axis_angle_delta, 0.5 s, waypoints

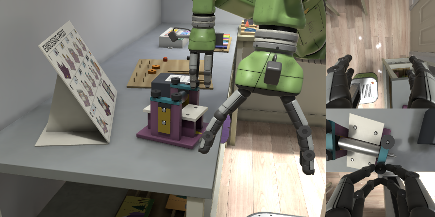R 381 184 933, 0 -1 -100, 3 -100 1, 19, tips 19 -17 146, 18 18 146, -18 4 145, -18 -5 145. L 246 628 968, 8 23 -97, 100 -7 7, 126, tips 18 74 147, 18 -74 147, -18 -74 147, -18 74 147. Base. Camera 276 1134 1229, 20 -91 -36, -98 -22 0

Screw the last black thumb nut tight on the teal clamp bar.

right position: 0.0 0.7 0.1; rotation: 0.00 0.00 -1.00 21.0; gripper: 0.4; thumb: 0.0 3.1 -1.7; index: 0.0 -4.4 -2.8; middle: 0.0 -4.0 -3.2; ring: 0.0 3.9 -3.1
left position: 0.0 0.0 0.1; rotation: 0.93 -0.36 -0.02 0.1
base: 0.0 0.0 0.0
